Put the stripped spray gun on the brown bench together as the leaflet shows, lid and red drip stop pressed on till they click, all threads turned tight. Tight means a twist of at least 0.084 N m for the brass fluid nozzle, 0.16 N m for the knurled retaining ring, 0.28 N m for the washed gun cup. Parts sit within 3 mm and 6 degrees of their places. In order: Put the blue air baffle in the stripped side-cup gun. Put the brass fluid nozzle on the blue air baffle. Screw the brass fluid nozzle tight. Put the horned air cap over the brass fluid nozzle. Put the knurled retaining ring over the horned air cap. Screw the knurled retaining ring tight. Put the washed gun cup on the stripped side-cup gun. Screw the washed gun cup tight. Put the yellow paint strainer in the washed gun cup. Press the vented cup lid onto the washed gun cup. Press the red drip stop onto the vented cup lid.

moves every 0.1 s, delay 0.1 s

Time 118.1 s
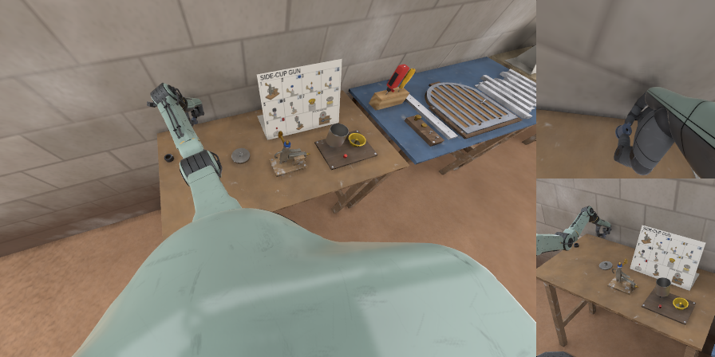C560 R405662425500600500521500598008t522536629i524573631m508554576r487551568e445614320

R500480500e500480500
R500480500e500480500
R500481500e500480500
R500480500e500480500
R500479500e500480500
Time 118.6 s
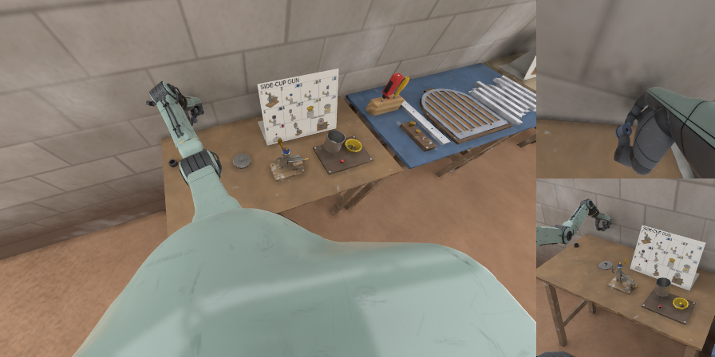C560 R405662425500600500521500598008t522536629i524573631m508554576r487551568e445614320

R500480500e500481500
R500481499e501481500
R500480499e501480500
R500480500e500479500
R500479500e500479501
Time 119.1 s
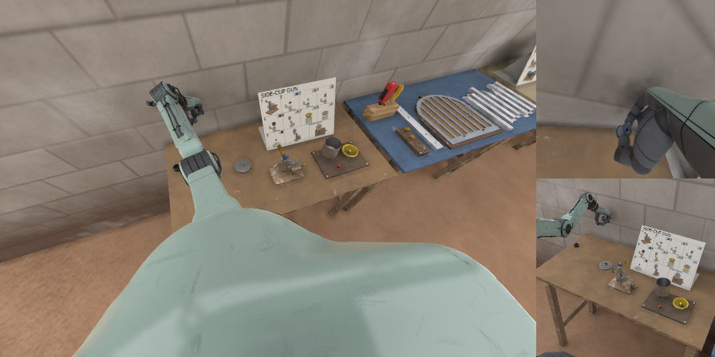C560 R405662425500600500521500598008t522536629i524573631m508554576r487551568e445614320

R501480500e500480500
R501480500e501480500
R500479500e500479500
R500479500e500479501
R500478500e500479501
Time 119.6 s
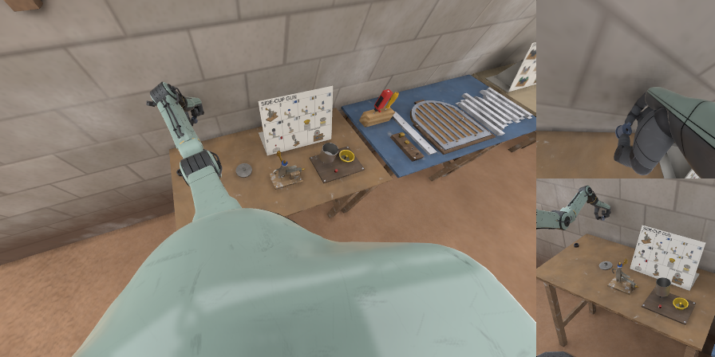C560 R405662425500600500521500598008t522536629i524573631m508554576r487551568e445614320

R500479500e500480500
R500481500e500480500
R500481500e500480500
R500479500e500480500
R500479500e500480500
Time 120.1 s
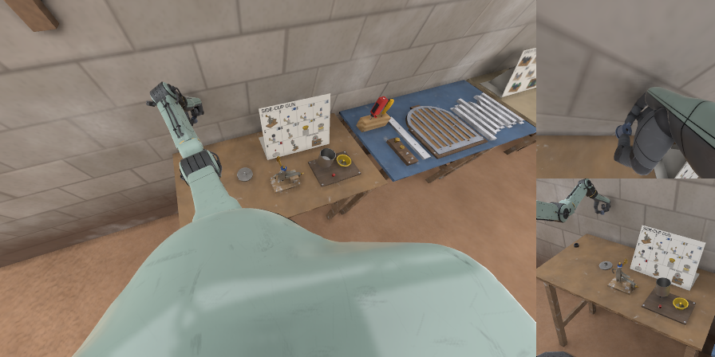C560 R405662425500600500521500598008t522536629i524573631m508554576r487551568e445615320

R500481499e500480500
R500484499e501480500
R500488500e501483500
R500492500e500490500
hold
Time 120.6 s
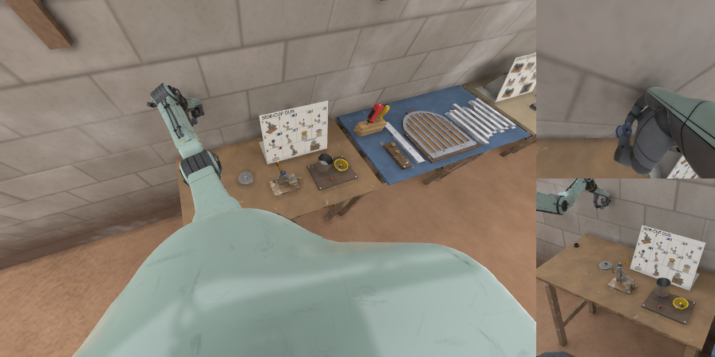C560 R405664425500600500521500598008t522536629i524573631m508554576r487551568e445615320

hold
hold
hold
hold
B492500500
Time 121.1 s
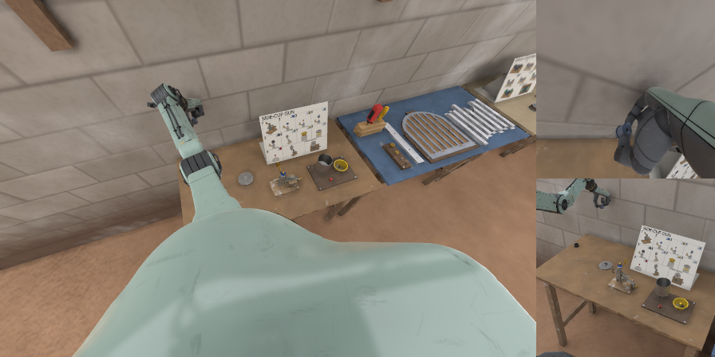C560 R405664425500600500521500598008t522536629i524573631m508554576r487551568e445615320

B480500500
B471500500
B471500501
B479500501
hold
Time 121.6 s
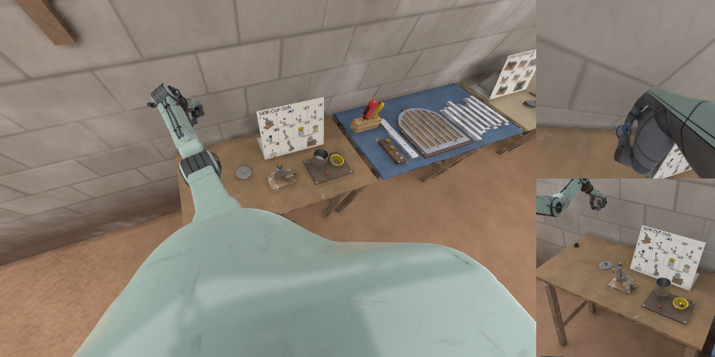C560 R404662426500600501521499598008t522536629i524573631m508554576r487551568e444615323

hold
hold
R500501502
hold
hold
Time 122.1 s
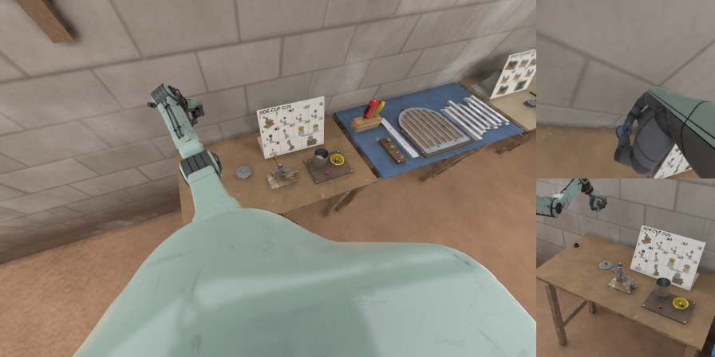C561 R405664425500600500521500598008t522536629i524573631m508554576r487551568e445615320

hold
hold
hold
hold
R507499495500502500500
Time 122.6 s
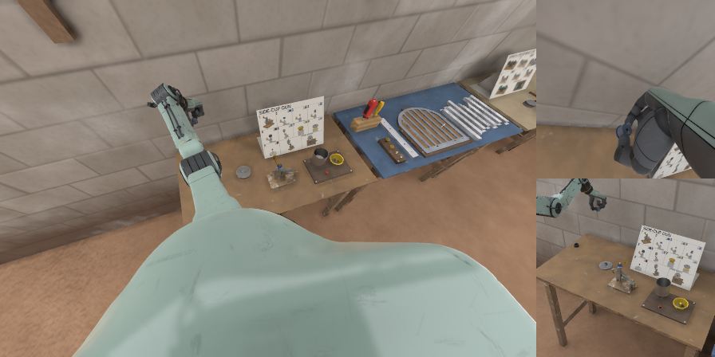C561 R405664425500600500521500598008t522536629i524573631m508554576r487551568e445615320

R514500492500504500500
R522504491500507500500
R529507489500510500500
R538510484500513500500
R544510481500515500500
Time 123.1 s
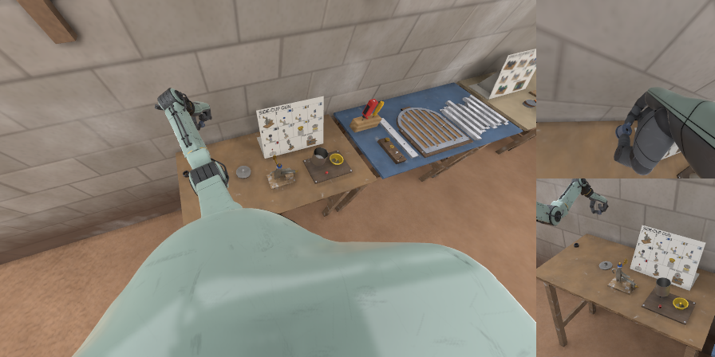C561 R418666419500600501536499593008t522536629i524573631m508554576r487551568e451627314

R547509479499515500500
R548509479499516499500
R547511480499516499500
R547511480499516499500t501504498m500501499r500501500
R547510480499516499500
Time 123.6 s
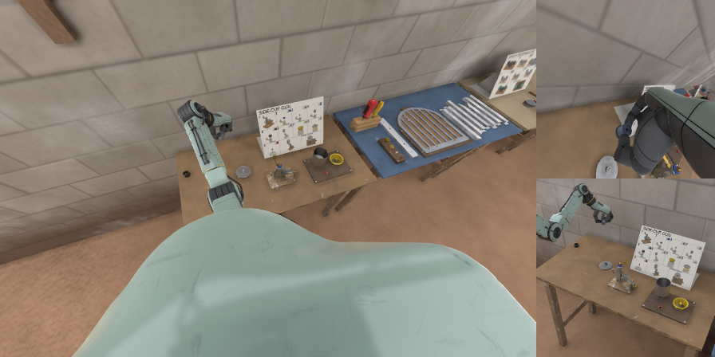C561 R444672407499600501562500578008t522536629i524573631m508554576r487551567e462641305

R548510480499516499500
R548510480499516499500
R547510479499516499500
R547510480499516499500
R548510480499516499500
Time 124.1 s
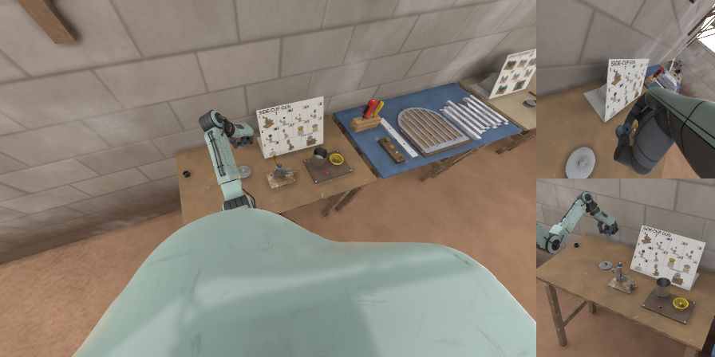C560 R470677396500600501583500556008t523536628i524573631m508555575r487552567e472649297

R548510480499516500500
R547510480500516500500
R547511480500516499500
R547511480499516499500
R544510481499514499500
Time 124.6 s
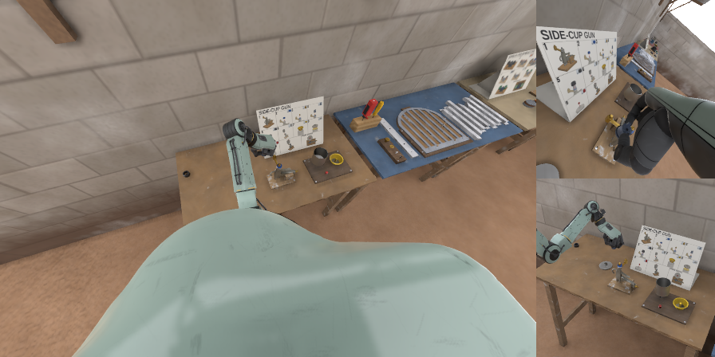C560 R497683384499600501596501528008t523536628i524573631m508555575r487552567e481654291

R539510483499513499500
R531508487500511499500
R523505490500508499500
R512502494
R503501498499501500500
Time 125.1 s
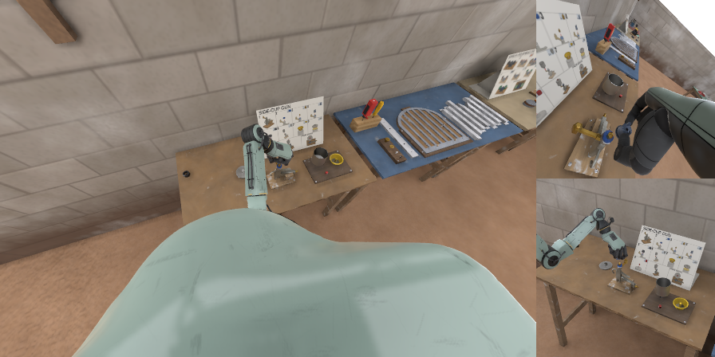C560 R512687377500600501599500511008t523536628i524573631m508555575r487552568e486656287

hold
hold
R500505505500502499500
R500510509
R499514507500502500500
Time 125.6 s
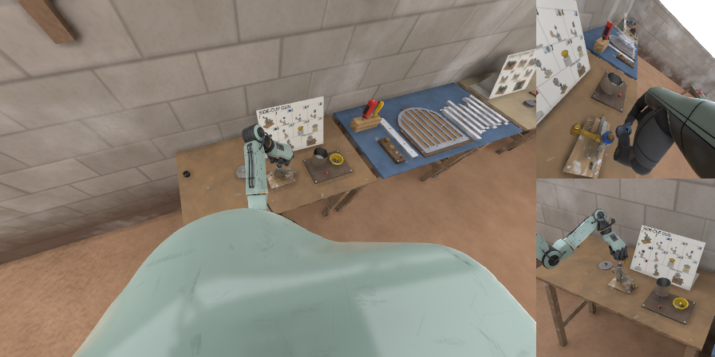C560 R512690379500600500600500509008t523536628i524573631m508555575r487552568e486655289

R499515503
R500512500
R500508499
R500505500
hold
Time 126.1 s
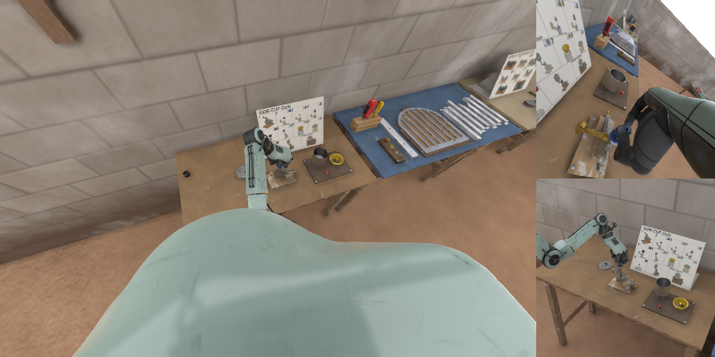C560 R512696380500600500600500508008t523536628i524573631m508555575r487552568e486655289

hold
hold
hold
R500501499
R500504499
R500505499
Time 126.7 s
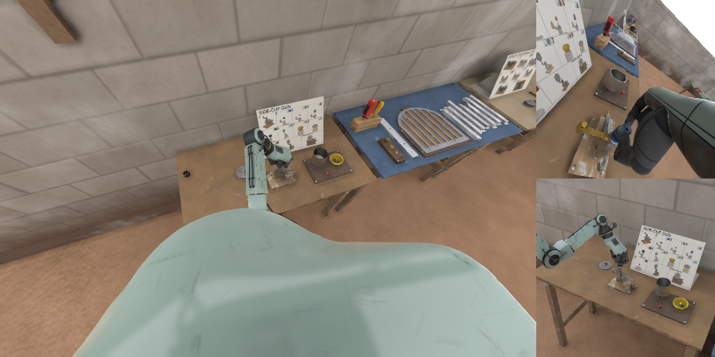C560 R512696380500600500600500508008t523536628i524573631m508555575r487552568e486656289

R500505500
R500505500
R500504500
R500503500
hold
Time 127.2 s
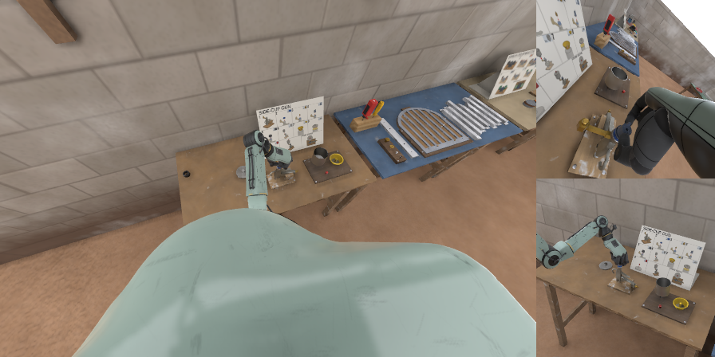C560 R512699379500600500600500508008t523536628i524573631m508555575r487552568e486656288

hold
Rt500502499i500497499
Rt500501500i500499500
Rt500499500i500501500
hold
Rt500499500
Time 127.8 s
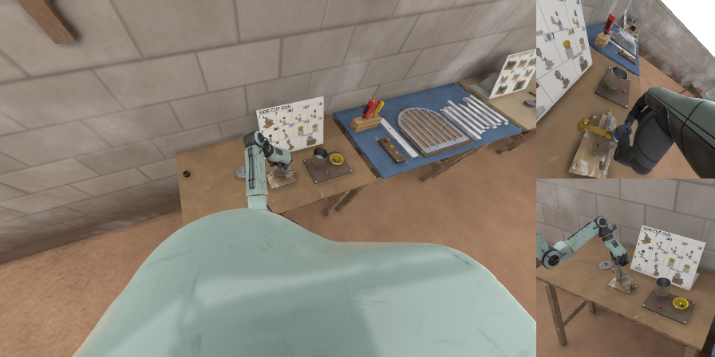C560 R512699379500600500600500508010t523535629i524574631m508555575r487552568e486656288

Rt500499500i500501500
Rt500496501i500503500
Rt500493501i499508500m500499504r500499503
Rt500494500m500498508r500497507
Rt499498499m500498509r500497508
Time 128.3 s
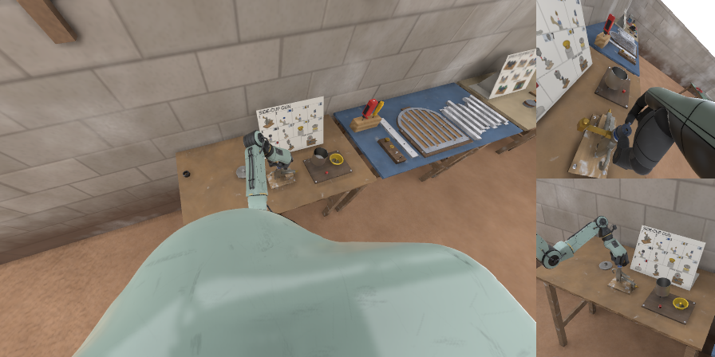C560 R512699379500600500600500508020t523529629i523581631m508553579r487550571e486656288

Rt500502499m500499509r500498507
Rt500502500r500500505
Ri500499500m500500504
Rr500500502
hold
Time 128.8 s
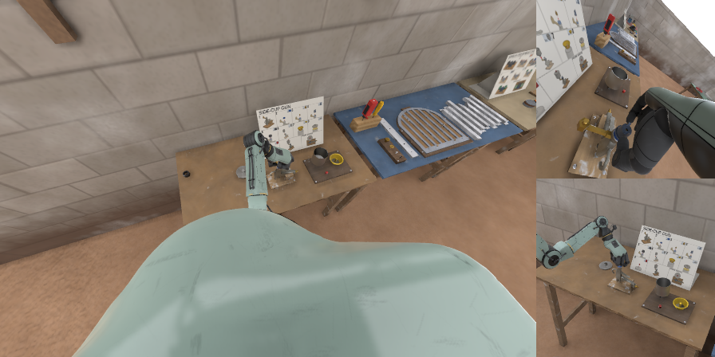C560 R512699379500600500600500508018t523530629i523582631m508552589r487548579e486656288

R500499500r500500501
R500493500
R500486500
R500480500
R500476500
R500477500
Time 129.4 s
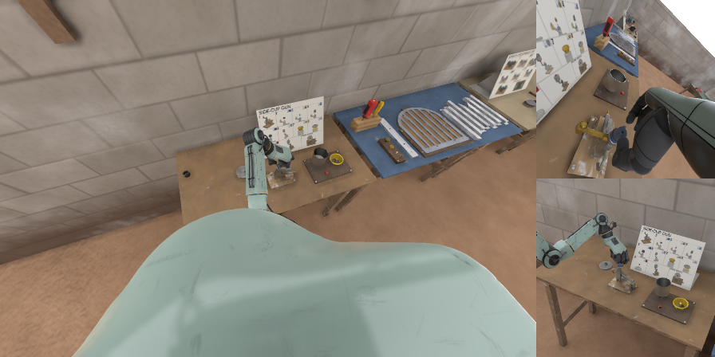C560 R512692379500600500600500508018t523530629i523582631m508552589r487548580e486655290

R500482500500500500500
R500490500
hold
hold
hold
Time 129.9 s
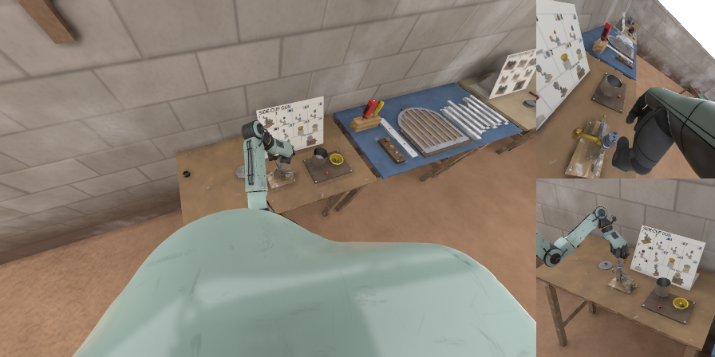C560 R512686379500600500600500508018t523530629i523582631m508552589r487548580e486654291

Rt500500501i500502502m500500501
Rt500493510i500510512m499502514
Rt501482518i501526519m498514538
Rt501465518i505536515m499549555
Rt499469509i507527506m501563544
Rt497478500i506512500m502551520
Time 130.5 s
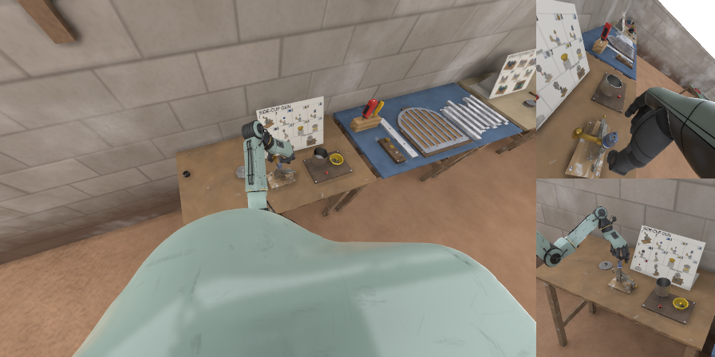C560 R512686379500600500600500508099t523495649i528621650m507605650r487548580e486654291

Rt496489498i504506499m501530503
Rm500514500
hold
R499499500t500501500i500499500m500499499
R493496501500497500500t500504501i500496500m500494499
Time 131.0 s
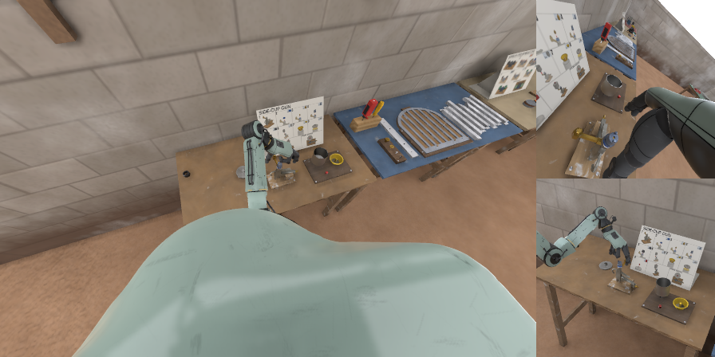C560 R511685379500600500600500508115t519488648i531623650m508625650r487548580e486654291

R484491502500493500500t500507501i500493500m500491500
R474489502500489500500t500509501i500494499m500490500
R466490503500486500500t500510500i500495498m500489500
R459494504500484500500t500510500i500494499m500489500
R456497504500482500500t500511500i500492500m500489500
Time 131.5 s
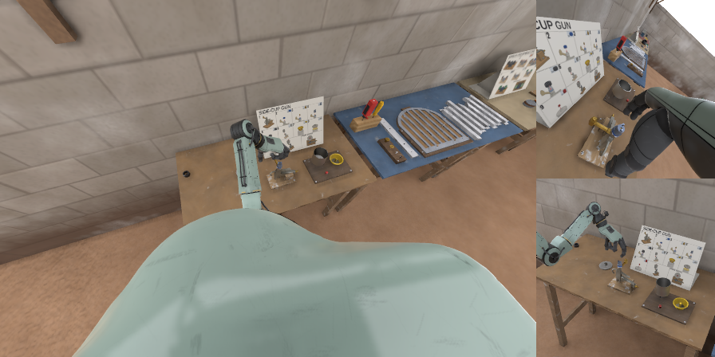C560 R493681382501600500594499533087t519503649i530610650m508607650r487548580e481655289

R456500503500482500500t500511500i500490500m501489500
R456502504500482500500t500511500i500489500m501489500
R455503504500482501500t500510500i500489500m500490500
R454504504500482501500t500509500i500490500m500495500
R454504504500482501500t500503500i500495500m500497500
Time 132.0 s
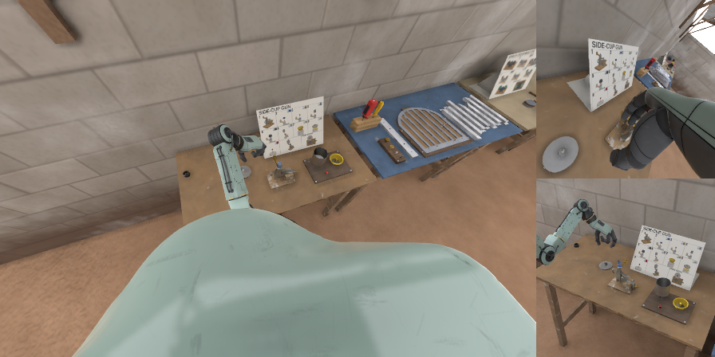C560 R471682384501600500579499561058t519517649i530595650m508593650r487548580e474656286

R455504504500482501500t500502500i500497500
R455505504500483501500t500499500
R455505504500483501500t500505500i500497500m500497500r500500498
R455505504500482501500t500502500i501500500m500499500r500500501
R456505504500482501500m500501500r500500501
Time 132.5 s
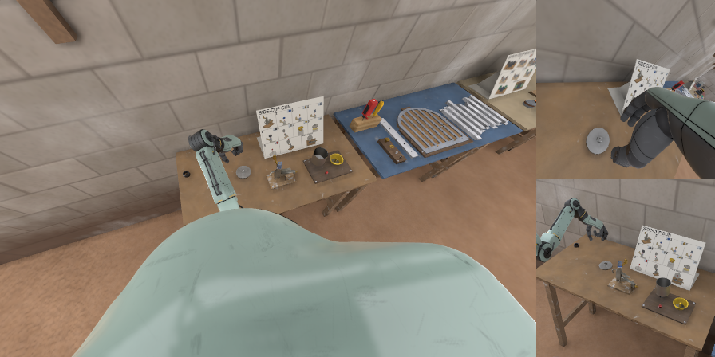C560 R445684387501600499554500584050t519521649i530591650m508590650r487548579e468655286

R456505504501482501500i500501500m500501500r500500501
R455505504501482501500m500501500
R455505504500482501500
R456505504500482501500
R455505504500482501500
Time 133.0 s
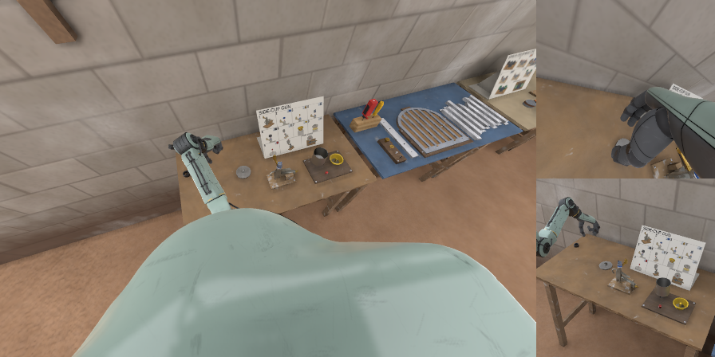C560 R420687389501600500522500598052t519521649i531592650m508592650r487548580e461652288

R456505504500482501500
R455504505501482501500
R456505504501482501500
R455505504500482501500
R456505505500483501500
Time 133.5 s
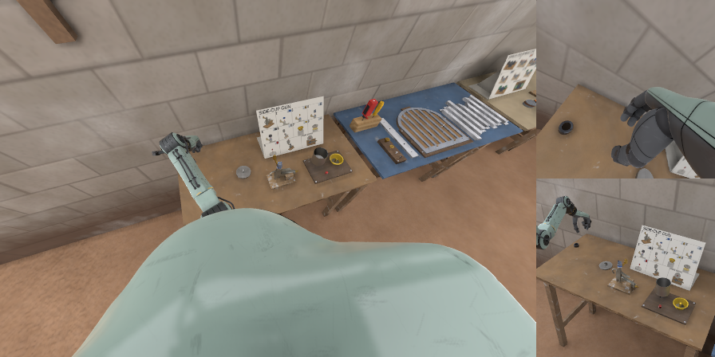C560 R395690392501600500487500599052t519521649i530592650m508592650r487548580e453645294

R458504505500484501500
R461504504500484501500
R468503503501487501500
R477502502501491502500
R487501502500495502500
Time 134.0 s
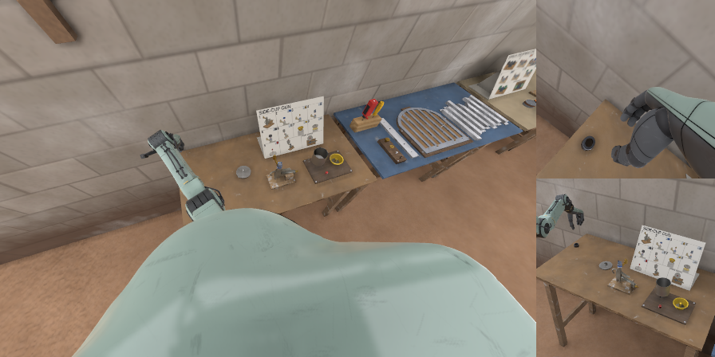C560 R375693394501600500461500592052t519521649i530592650m508592650r487548580e444636300

R497500501500498501500
R501500501
hold
hold
R500503500
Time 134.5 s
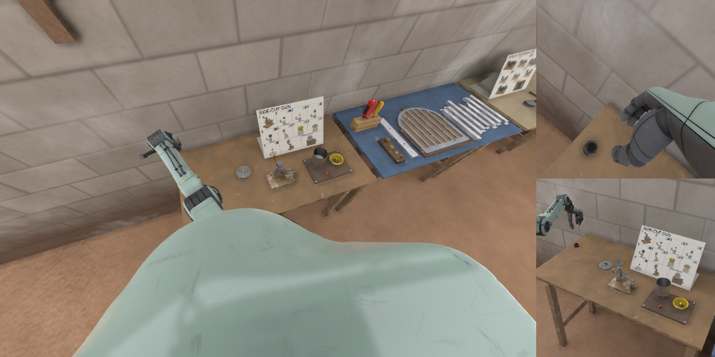C560 R374693394500600500459500591052t519521649i530592650m508592650r487548580e444636301

R500509500e500509500
R500516500e500518500
R500522500e500522500
R500526500e500521500
R500523500e500520500
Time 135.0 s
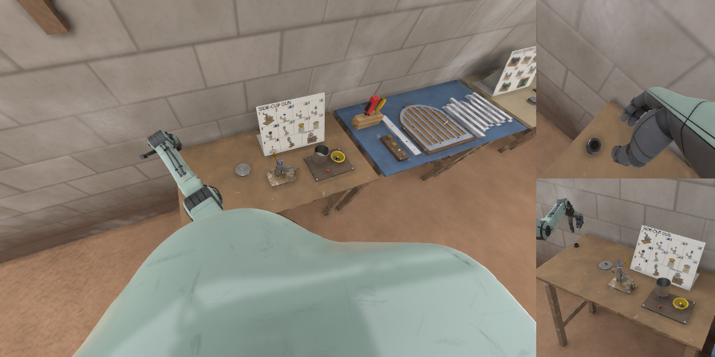C560 R374694394500600500459500591052t519521649i530592650m508592650r487548580e444636301

R500521500e500520500
R500520500e500520500
R501519500e500520500
R500519500e500520500
R500519500e500520500
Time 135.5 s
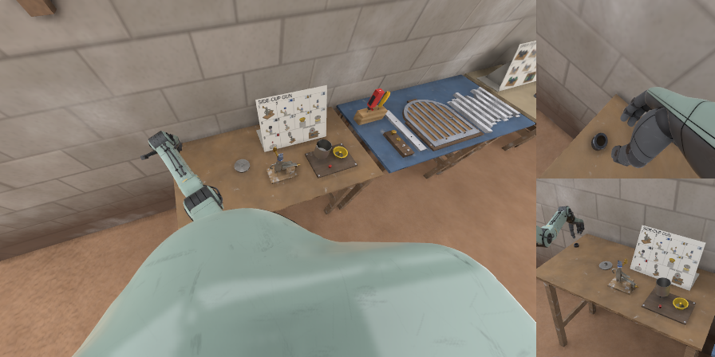C560 R374694394500600500459500591052t519521649i530592650m508592650r487548580e444636301

R500519500e500520500
R500518500e500520500
R500515500e500520500
R500508500e500514500
hold
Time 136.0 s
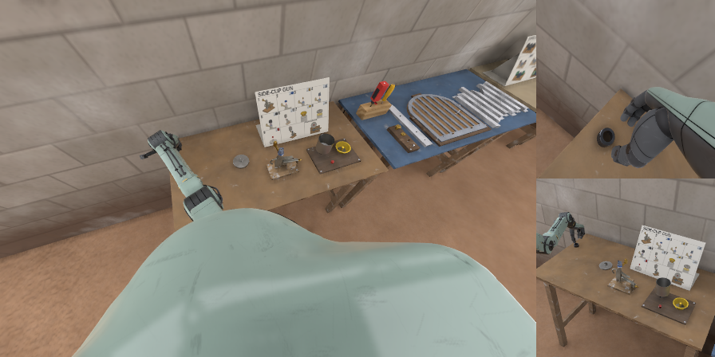C561 R374692394500600500459500591052t519521649i530592650m508592650r487548580e444635301

hold
hold
hold
hold
R495505497
R491510495
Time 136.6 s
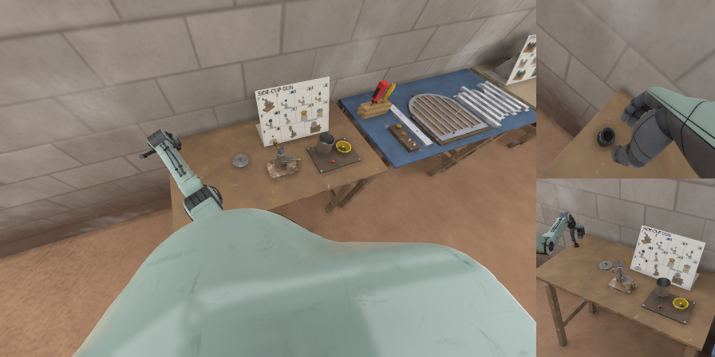C560 R374693394500600500459500591052t519521649i530592650m508592650r487548580e443635301

R492516496
R494520497
R497520498
R499516499
R500512500
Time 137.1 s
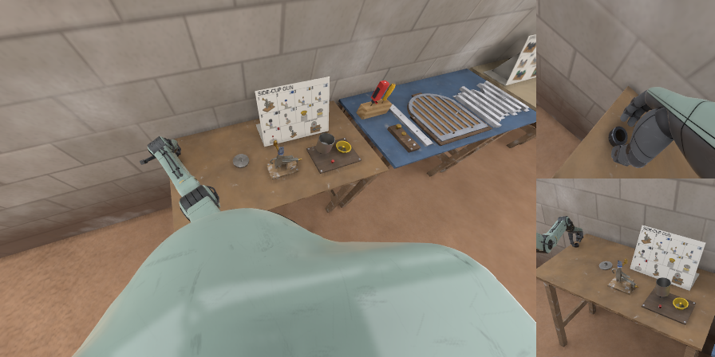C560 R371702392500600500459500591052t519521649i530592650m508592650r487548580e441634301

R500508500
R500504500
hold
hold
Rt500502500i500498500m500498500
Rt500505500i500495500m500495500
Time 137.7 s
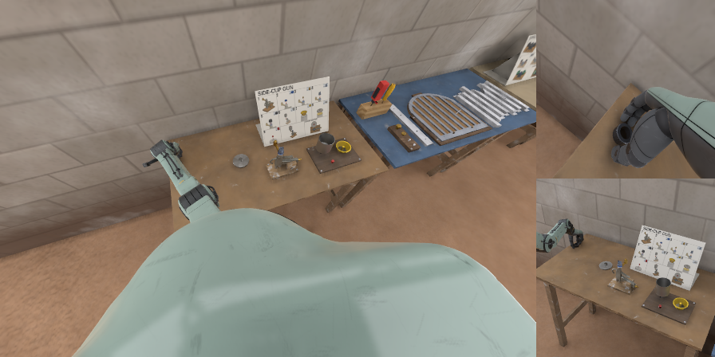C560 R370705392500600500459500591052t519521649i530591650m508592650r487548580e441633301

Rt500505500i500495500
Rt500505500i500495500m500495500
Rt500504500i500495500m500495500
Rt500504500i500495500m500495500
Rt500504500i500495500m500495500
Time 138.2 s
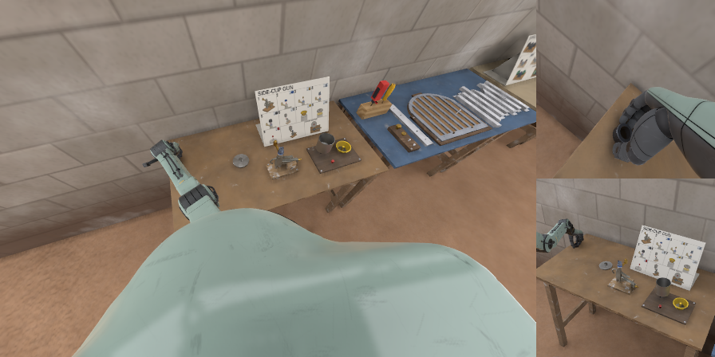C560 R370705392500600500459500591035t520528649i530582650m508583650r487548580e441633301

Rt500505500i500494500m500495500
Rt500500499i500499500m500498500
Rt500507498i500497499m500498499r500500499
Rt501514497i499494498m499495498r500500496
Rt501520496i499491498m499493497
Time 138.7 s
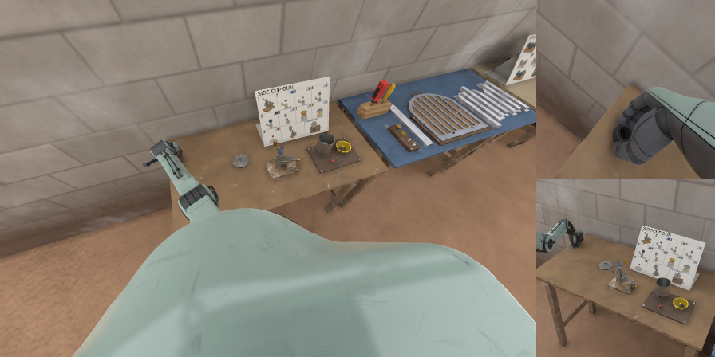C560 R370705392500600500459500591032t520529648i531580650m508581650r487548579e441633301

Rr500500496
Ri499490498m500491497r500500497
Rr500500497
Rr500500497
Rr500501497
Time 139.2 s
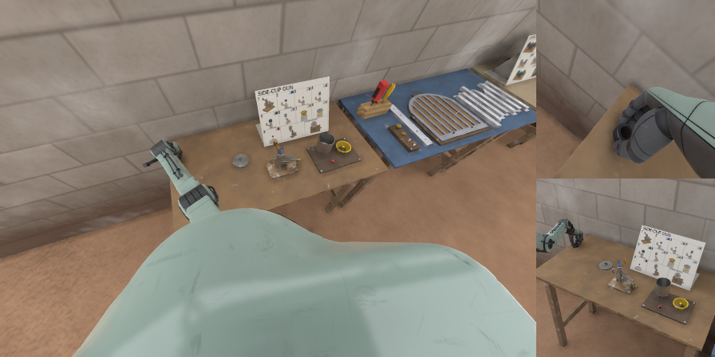C560 R370705392500600500459500591030t520531649i531580650m508581650r487549573e441633301

R501499500
R501494500r500501497
R500490500
R500492500
Rr500501498
